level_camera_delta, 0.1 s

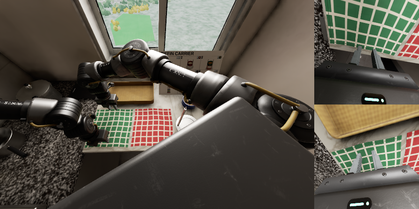R -288 587 348, 0 100 -1, 100 0 0, 30. L -290 586 140, 0 100 0, 100 0 0, 30. Base. Camera 643, 0 84 54, 100 0 0

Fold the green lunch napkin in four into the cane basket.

R500512500 L500512500 B500500500
